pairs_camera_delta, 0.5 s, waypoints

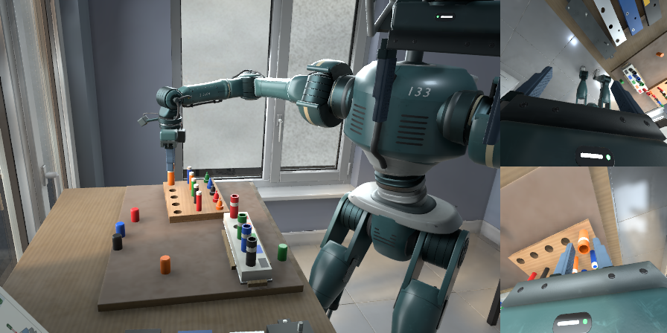R -247 -5 1193, -5 94 34, -8 -34 94, 35. L 202 -51 425, -4 94 33, -71 -26 65, 110. Base. Camera 509, 4 -94 -34

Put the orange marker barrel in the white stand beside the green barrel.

R: position x=-1 y=+4 z=+2 rotation rx=+0.0 ry=+0.0 rz=+0.1 grip=-20 | L: position x=+0 y=+0 z=+0
